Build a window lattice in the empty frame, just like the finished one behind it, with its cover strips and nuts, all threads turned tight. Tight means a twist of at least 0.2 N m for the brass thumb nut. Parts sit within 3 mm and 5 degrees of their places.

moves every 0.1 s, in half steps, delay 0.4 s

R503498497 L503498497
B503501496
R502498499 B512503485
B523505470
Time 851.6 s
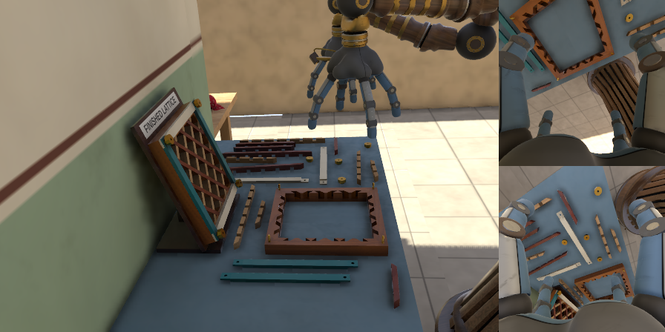C525 R568617644500600500517500401195t500390679i609500679m500609679r391500679e659577604 L557603536500600500483500599195t500610679i610500679m500390679r390500679e659541556

L496502498 B532506457
B539507449
B542508445
B541508445
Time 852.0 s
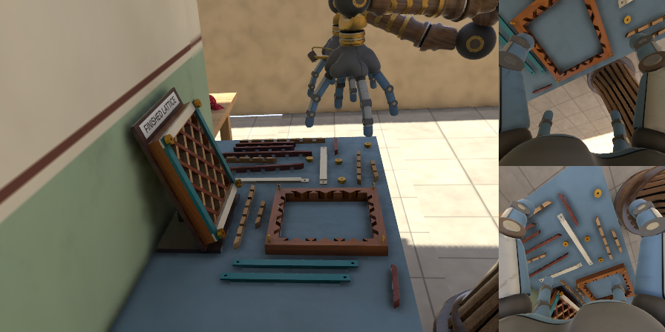C525 R569616648500600500512500401195t500390679i609500679m500609679r391500679e657577604 L553603541500600500488500599195t500610679i610500679m500390679r390500679e655541556

B537507450
B531506459
B521505472
B510502486
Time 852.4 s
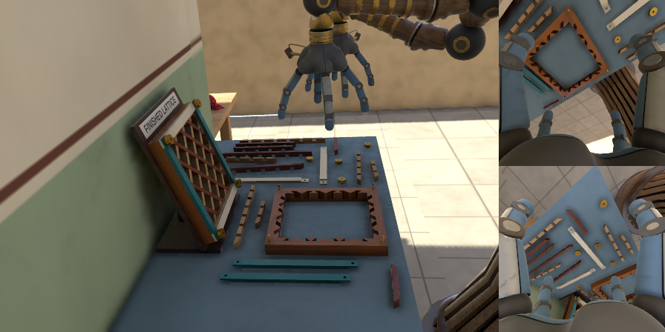C525 R569617663500600500496500400195t500390679i609500679m500609679r391500679e650577605 L536604560500600500505500600195t500610679i610500679m500390679r390500679e640541558

hold
hold
hold
hold
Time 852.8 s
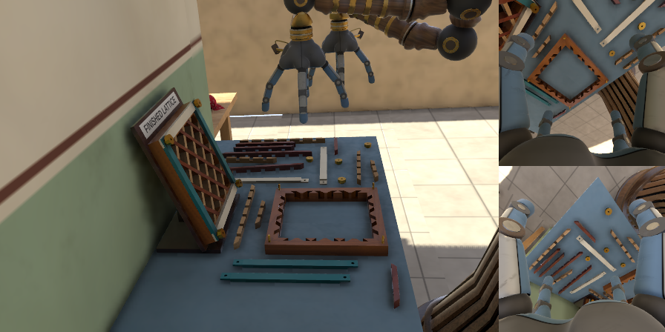C525 R571617671500600500486500401195t500390679i609500679m500609679r391500679e647577606 L529604572500600500514500599195t500610679i610500679m500390679r390500679e633541561

hold
hold
hold
hold
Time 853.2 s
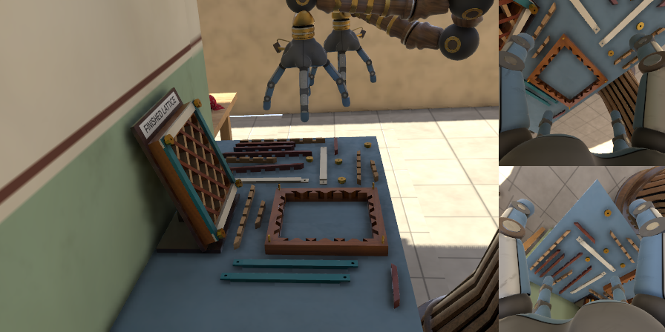C525 R573617671500600500486500401195t500390679i609500679m500609679r391500679e647577606 L530603572500600500514500599195t500610679i610500679m500390679r390500679e633541561

hold
hold
R500498497 L500498497
Re494510502 Le498506504
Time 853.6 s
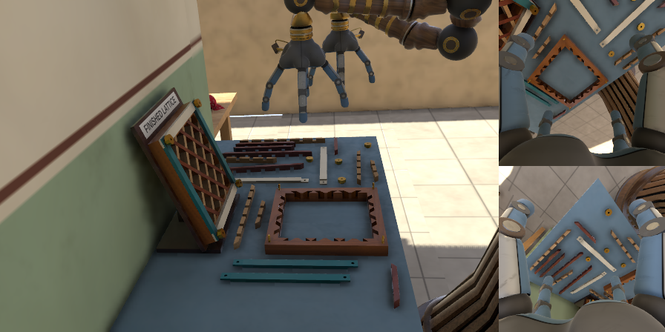C525 R572617671500600500486500401195t500390679i609500679m500609679r391500679e647577606 L530603572500600500514500599195t500610679i610500679m500390679r390500679e633541561

Re493516503 Le498512504
L503500497
hold
hold
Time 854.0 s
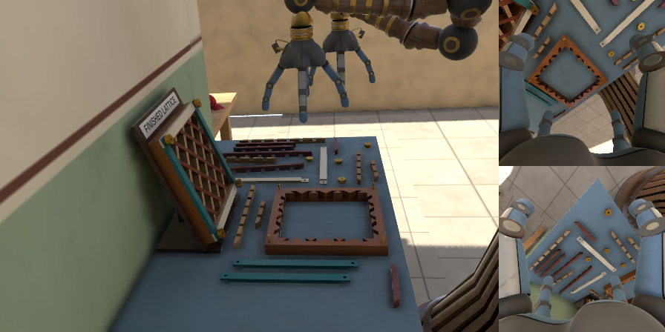C525 R572617671500600500486500401195t500390679i609500679m500609679r391500679e647578606 L529603572500600500514500599195t500610679i610500679m500390679r390500679e633541561

R503500497
hold
hold
hold
L499500493500498500500
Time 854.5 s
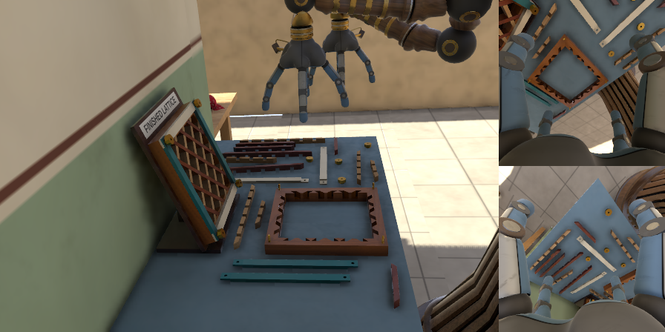C525 R572617671500600500486500401195t500390679i609500679m500609679r391500679e646579606 L530603572500600500514500599195t500610679i610500679m500390679r390500679e633542561

L495504481499496498500
L489510468497492497500
L484516451497486497500e474514487
L480520437495482497500e468520480
L475524422493480495500e461520475
L477528411492476494500e456520471
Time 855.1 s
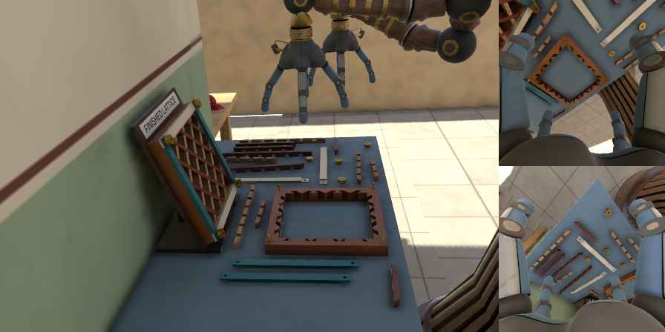C525 R572617671500600500486500401195t500390679i609500679m500609679r391500679e646579606 L529604569501600499511501599195t500610679i610500679m500390679r390500679e631543561

L478532400492474494500e454522465
L480534390492472494500e452522459
L484534382491468492500e452524457
L490536377490468490500e452526451
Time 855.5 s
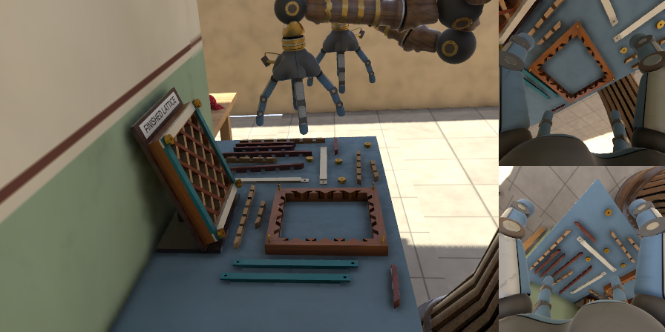C525 R572617671500600500486500401195t500390679i609500679m500609679r391500679e646580607 L523609554505600495497505600195t500610679i610500679m500390679r390500679e622547555

L496536377490468490500e456524448
L504534378491466492500e461522449
L509532382491468492500e466522448
L514530388490470490500e468522448
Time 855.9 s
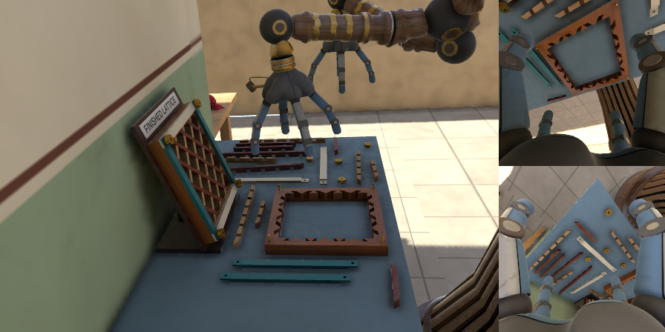C525 R572617671500600500486500401195t500390679i609500679m500609679r391500679e646580607 L519617530513599490474513596195t500610679i610500679m500390679r390500679e612552546

L519528397491472492500e474520452
L521526406492474494500e479518455
L523522417492478494500e483514460
L523516433494482492500e486512467
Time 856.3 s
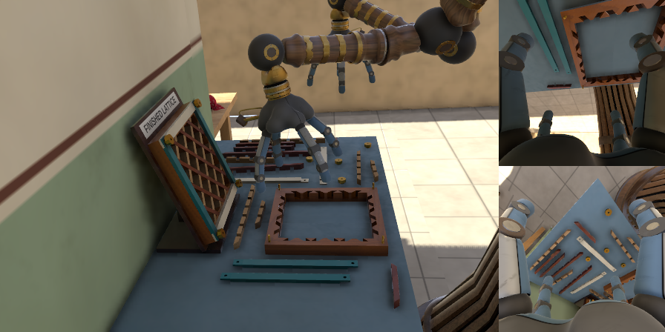C525 R572617671500600500486500401195t500390679i609500679m500609679r391500679e646580607 L520625503524596488453522585195t500610679i610500679m500390679r390500679e604557534

L520512448496486495500e489510473
L515510462497490497500e494506479
L510506477497494497500
L505502491
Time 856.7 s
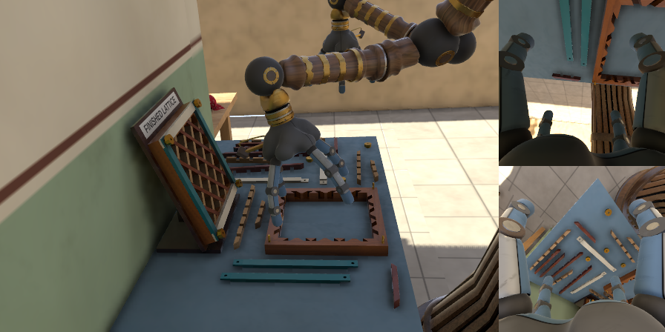C525 R572617671500600500486500401195t500390679i609500679m500609679r391500679e646580607 L525630484532594487439530573195t500610679i610500679m500390679r390500679e600561525

L503500497498500501500
hold
hold
hold
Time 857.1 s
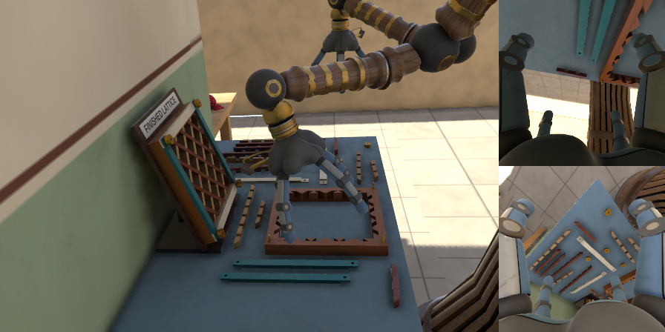C525 R572617671500600500486500401195t500390679i609500679m500609679r391500679e646580607 L527632477536593488435534568195t500610679i610500679m500390679r390500679e599562522

hold
L503498497
hold
L503500497
hold
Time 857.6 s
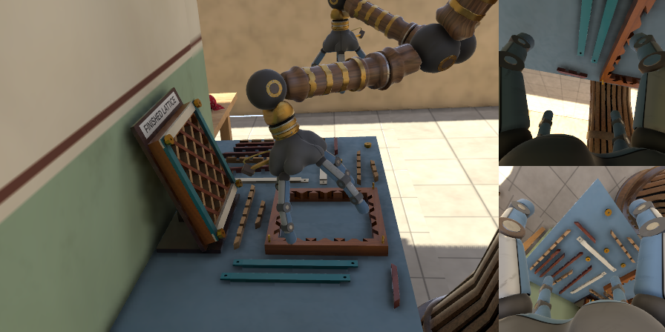C525 R572617671500600500486500401195t500390679i609500679m500609679r391500679e646580607 L527632477535593487435534568195t500610679i610500679m500390679r390500679e600562523

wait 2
L500498497
L497498497
L495496497501500502500
L492494496503502503500
L486492496504502505500e494502492
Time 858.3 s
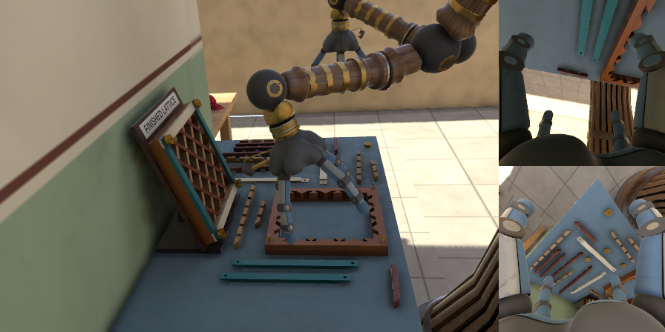C525 R572617671500600500486500401195t500390679i609500679m500609679r391500679e646580607 L527632476535593487435534568195t500610679i610500679m500390679r390500679e600562522

L482492494502504506500e491502489
L481490492502504506500e490500490
L475488492502504506500e488498489
L471486490503506507500e487500487
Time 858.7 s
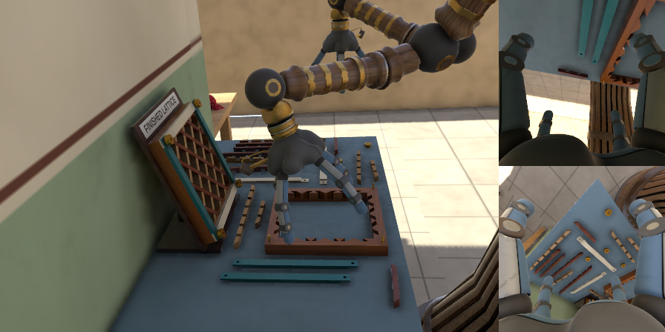C525 R572617671500600500486500401195t500390679i609500679m500609679r391500679e646580607 L525631476534593488435532569195t500610679i610500679m500390679r390500679e598562522

L470484488505506509500e486500486
L467482488503506510500e486500486
L465480485503508510500e483498483
L462478485504510512500e484498480
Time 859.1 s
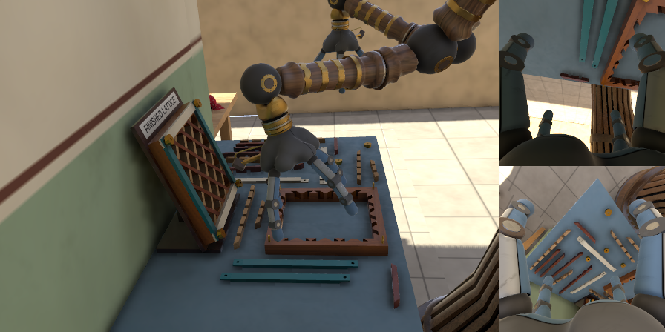C525 R572617671500600500486500401195t500390679i609500679m500609679r391500679e646580607 L520629475529595489436528572195t500610679i610500679m500390679r390500679e596562519

L459476484504510512500e482498478
L458474483504510512500e481500477
L456472481503510513500e483500475
L456472481503512513500e484500474
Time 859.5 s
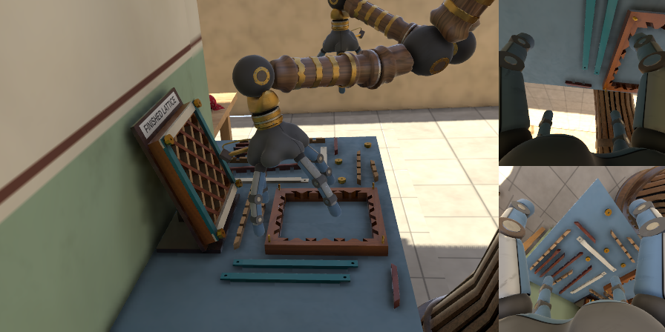C525 R572617671500600500486500401195t500390679i609500679m500609679r391500679e646580607 L511625472522597490439521576195t500610679i610500679m500390679r390500679e593561516

L456470481504512515500e483498473
L455468480504514515500e483500470
L455466480504514515500e484500467
L457468478501514514500e484500467
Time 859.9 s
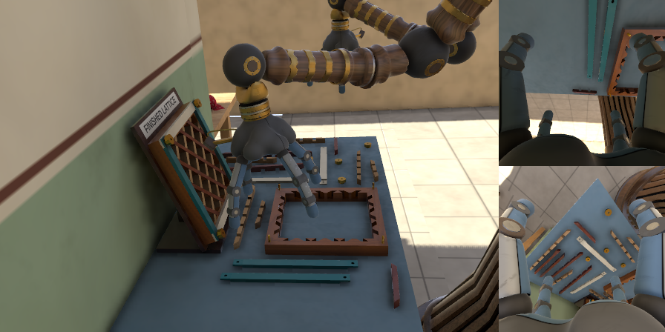C525 R572617671500600500486500401195t500390679i609500679m500609679r391500679e646580607 L501619469513599492444514581195t500610679i610500679m500390679r390500679e588561510

L458468477501516514500e485500466
L460466479501518514500e485500463
L461466477501518514500e487500462
L464468478501518514500e488500460
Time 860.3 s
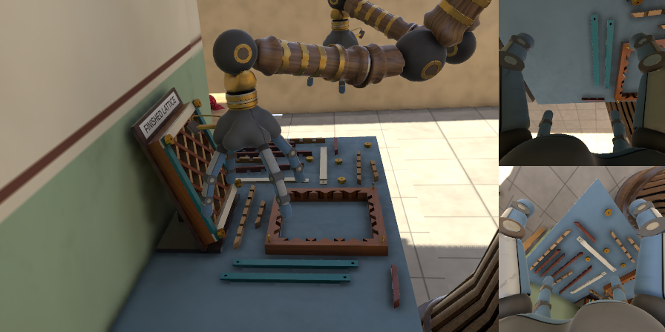C525 R572617671500600500486500401195t500390679i609500679m500609679r391500679e646580607 L490612465502600494452507587195t500610679i610500679m500390679r390500679e585561503

L465470479501518514500e490500459
L469470481500520513500e490500459
L472472481500520510500e493500459
L475474482500520510500e494500458
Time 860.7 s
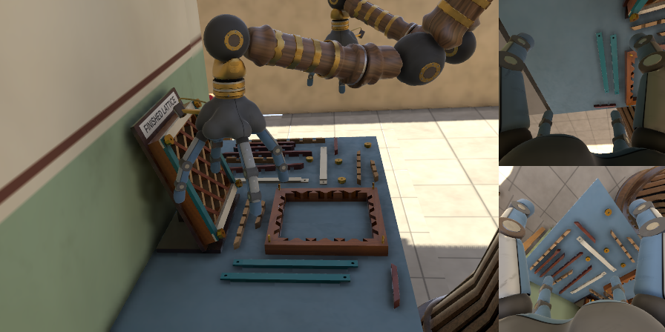C525 R572617671500600500486500401195t500390679i609500679m500609679r391500679e646580607 L480605460491599495464502593195t500610679i610500679m500390679r390500679e582561495

L477476485500522510500e497502458
L480478485500522510500e499502457
L483482485500522510500e502502458
L487486487499522508500e503502459
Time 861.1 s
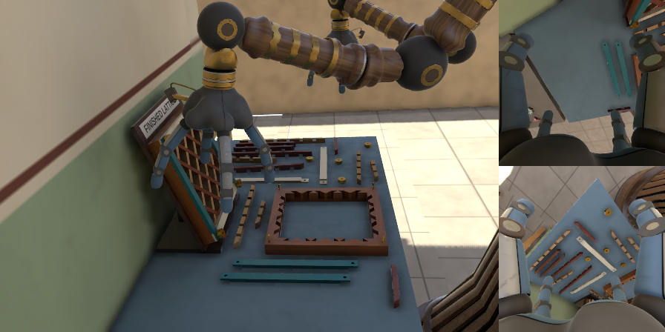C525 R572617671500600500486500401195t500390679i609500679m500609679r391500679e646580607 L472598456483598496479500598195t500610679i610500679m500390679r390500679e580561486

L491488489498522507500e504502458
L494490492499522506500e506502457
L497496493499522506500e507502458
L502500493499522506500e510502461
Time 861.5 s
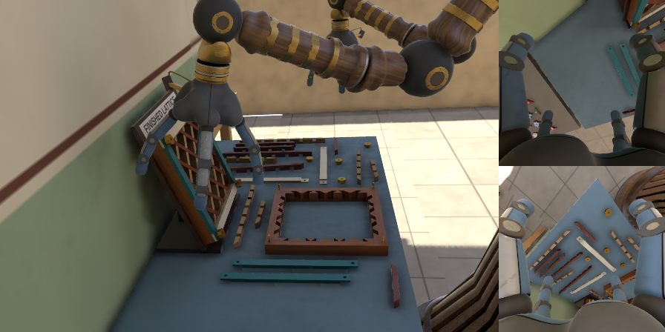C525 R572617671500600500486500401195t500390679i609500679m500609679r391500679e646580607 L468594453476597499496500600195t500610679i610500679m500390679r390500679e580561476

L505500493500524503500e510502461
L506498492498528501500e506500459
L507496489496532501500e504496461
L509496485493536501500e503494462
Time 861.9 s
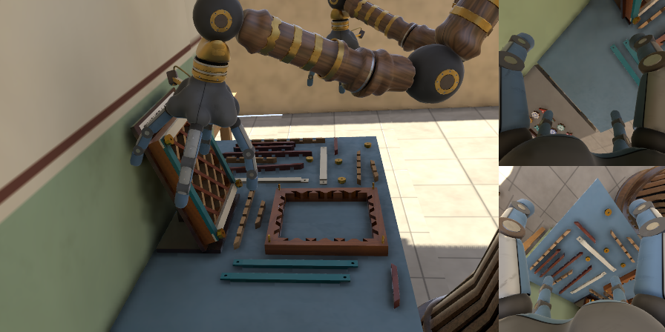C525 R572617671500600500486500401195t500390679i609500679m500609679r391500679e646580607 L466593452472596502513501599195t500610679i610500679m500390679r390500679e582562467

L512496483490538498500e501492460
L515496480489538496500e500492459
L517498476489540496500e503490459
L518502475489540496500e504490461
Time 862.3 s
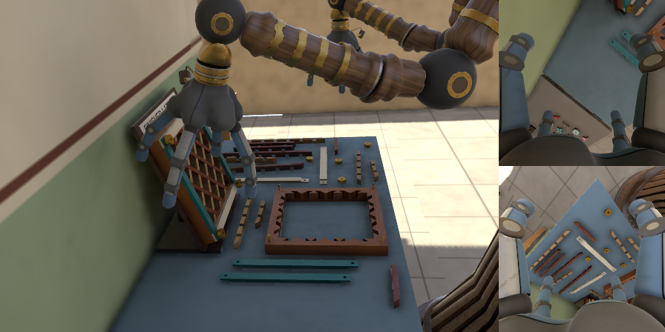C525 R572617671500600500486500401195t500390679i609500679m500609679r391500679e646580607 L467592450472596506536505593195t500610679i610500679m500390679r390500679e583562459

L519504476491536495500e505492462
L525506477492534494500e505492462
L525506477492534494500e507492464
L527508476492534494500e508492465
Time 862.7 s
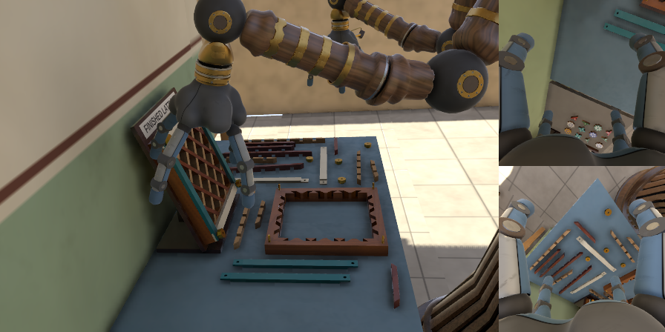C525 R572617671500600500486500401195t500390679i609500679m500609679r391500679e646580607 L470592445476597505563511577195t500610679i610500679m500390679r390500679e584560450

L528512477492532494500e509492467
L528512477494530492500e509492470
L528512477495528491500e507492471
L528512480495526491500e510492471
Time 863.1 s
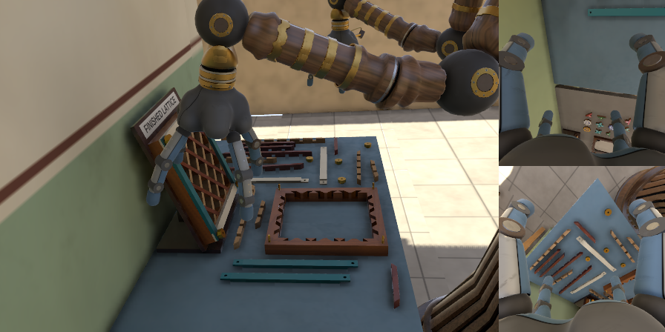C525 R572617671500600500486500401195t500390679i609500679m500609679r391500679e646580607 L475594440482598504582513556195t500610679i610500679m500390679r390500679e586559442

L529512482497524493500e511494473
L529512482497522493500e511494476
L529512482497522493500e511494478
L526512484499520493500e509494480
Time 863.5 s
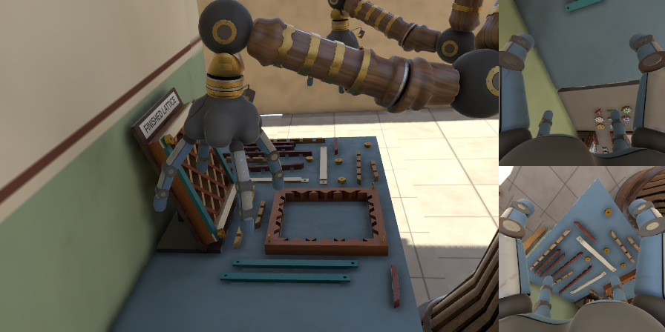C525 R572617671500600500486500401195t500390679i609500679m500609679r391500679e646580607 L481597435488599502593510535195t500610679i610500679m500390679r390500679e589558435

L524512485499516493500e507496484
L523510487498514494500e506496485
L521508488499514496500e507496487
L518506490499512496500e506496488
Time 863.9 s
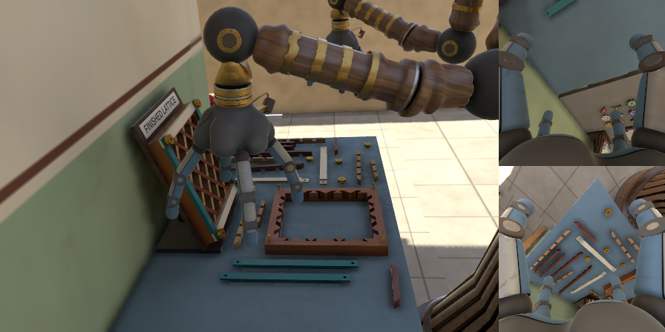C525 R572616671500600500486500401195t500390679i609500679m500609679r391500679e646580607 L487600431494600501598506518195t500610679i610500679m500390679r390500679e592557430

L516506492499508496500e504496489
L513504494500508497500
L510502497500506497500
L507502499
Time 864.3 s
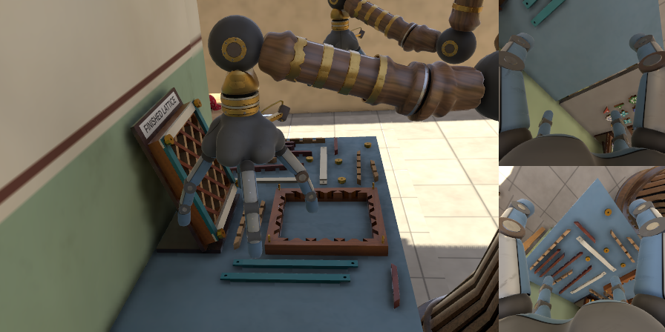C525 R572617671500600500486500401195t500390679i609500679m500609679r391500679e646580607 L491603428498600501600502506195t500610679i610500679m500390679r390500679e594556427

L504500499
hold
hold
hold
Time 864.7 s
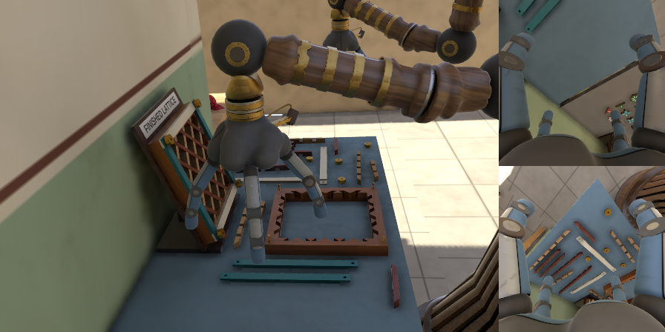C525 R572617671500600500486500401195t500390679i609500679m500609679r391500679e646580607 L494604426501600501600499501195t500610679i610500679m500390679r390500679e595556426

hold
hold
L503498503
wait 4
R499498498
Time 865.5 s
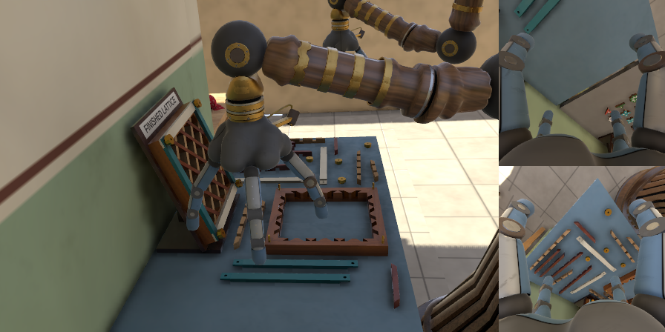C525 R572617671500600500486500401195t500390679i609500679m500609679r391500679e646580607 L494604427501600501600499501195t500610679i610500679m500390679r390500679e595556426

R492498494498500501500
R484498490497500503500
R479496486498500504500
R471492483497498505500
R463490476495498507500
R458490470495498507500
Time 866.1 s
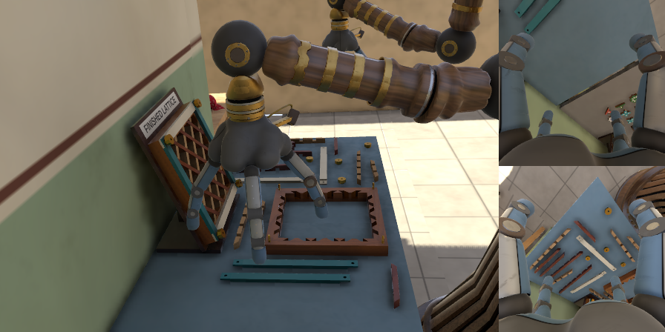C525 R570616670500600499486499401195t500390679i609500679m500609679r391500679e645580607 L494604427501600501600499501195t500610679i610500679m500390679r390500679e595556426

R454490465492498506500e486496511
R451486462492498506500e484496515
R449484459492498506500e481496515
R445482452491498508500e480496514
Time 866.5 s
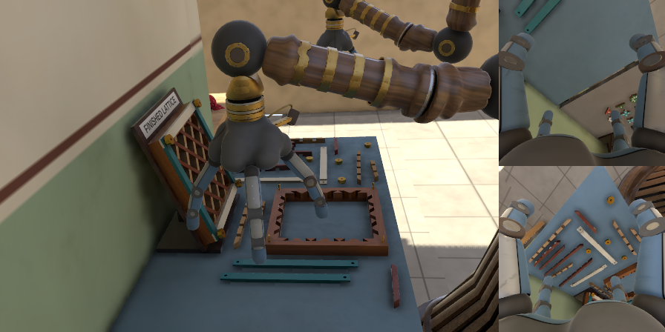C525 R563615665496600497487496401195t500390679i609500679m500609679r391500679e642579607 L494604427501600500600499501195t500610679i610500679m500390679r390500679e595556426

R446482449489498509500e479494515
R445480445488498507500e477492516
R446476443489498506500e475492517
R449476444489498506500e475492520
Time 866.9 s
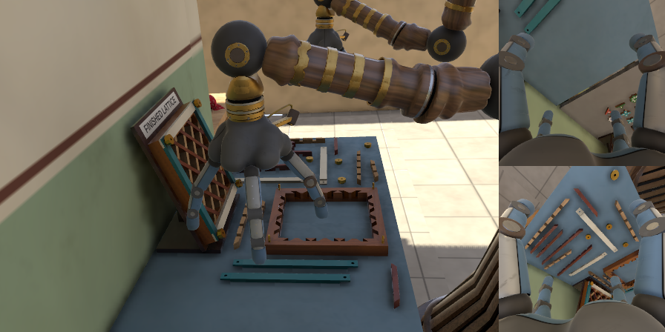C525 R551612656492599491489490401195t500390679i609500679m500609679r391500679e639578611 L494604427501600500600499501195t500610679i610500679m500390679r390500679e595556426

R454474447490500503500e476490525
R459472453491504502500e479488528
R463468461493506503500e481488531
R467468472494510502500e482488535
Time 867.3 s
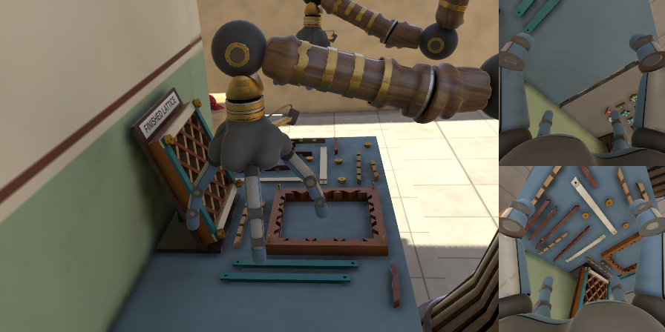C525 R538607643487598484491483402195t500390679i609500679m500609679r391500679e633577614 L494604426501600500600499501195t500610679i610500679m500390679r390500679e595557426

R473466486497514503500e484486541
R476464499500518503500e490486544
R482466510500520503500e493484545
R490468516501520502500e497484547
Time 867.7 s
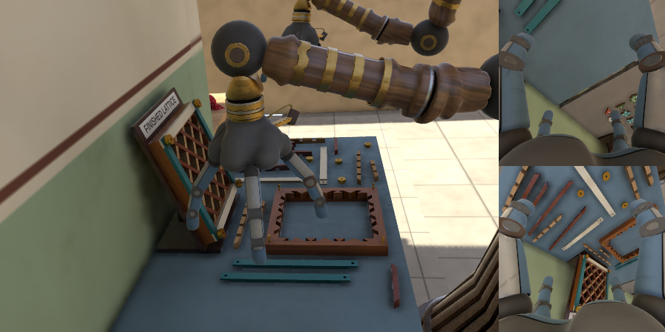C525 R528601633485597479488477403195t500390679i609500679m500609679r391500679e629574621 L494604426501600501600499501195t500610679i610500679m500390679r390500679e595556426

R495472519501522502500e502484550
R499478521501524502500e506484549
R505482522502524499500e509484549
R510486522503522497500e512482550
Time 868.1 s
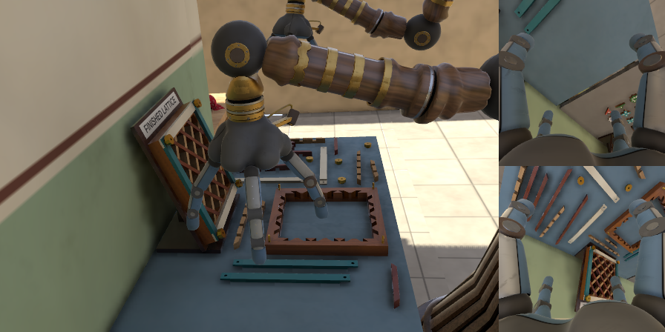C525 R522593633482597482475477406195t500390679i609500679m500609679r391500679e628571631 L494604426501600501600499501195t500610679i610500679m500390679r390500679e595556426

R515492521503522497500e516482549
R519498520500522497500e519482549
R524502519499522496500e522482546
R529506520501522494500e524482545
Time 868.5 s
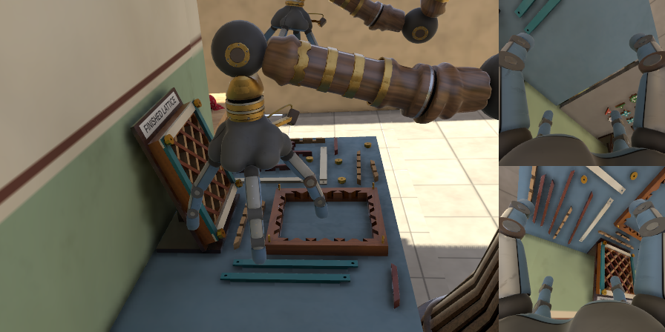C525 R522589638479597488458480412195t500390679i609500679m500609679r391500679e630568641 L494604427501600501600499501195t500610679i610500679m500390679r390500679e595556426

R534510519502522493500e528482544
R538516518502522493500e528482541
R539518517499522493500e532482539
R542520517499520493500e530482537
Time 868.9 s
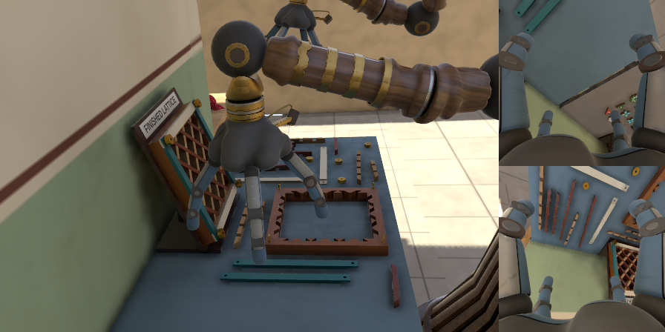C525 R526589642480598493442482420195t500390679i609500679m500609679r391500679e636564651 L494604427501600501600499501195t500610679i610500679m500390679r390500679e595556426

R544522516501518492500e531484534
R545524515500518490500e530484530
R546524512498518491500e530484527
R547524511498518491500e530484524
